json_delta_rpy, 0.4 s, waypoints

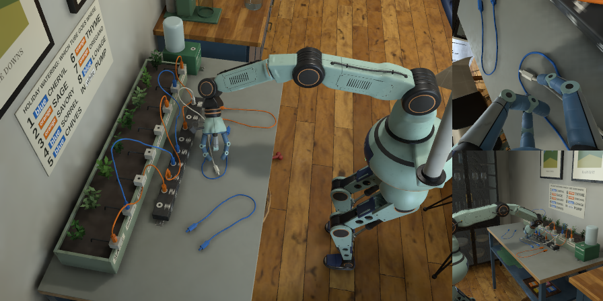R 621 194 863, -19 62 -76, 22 -73 -64, 38, tips 0 26 109, 23 13 148, -23 14 148. Base. Camera 417 1136 2072, 11 -63 -77, -98 -18 1

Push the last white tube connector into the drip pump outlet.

{"arm": {"grip": 0.17, "thumb": {"thumb_x": 0.0, "thumb_y": -0.1, "thumb_z": -0.4}, "index": {"index_x": -8.6, "index_y": -5.0, "index_z": -1.5}, "middle": {"middle_x": 8.5, "middle_y": -5.1, "middle_z": -1.8}}, "base": {"forward": 0.0, "left": -0.1, "turn_left": 0.0}}
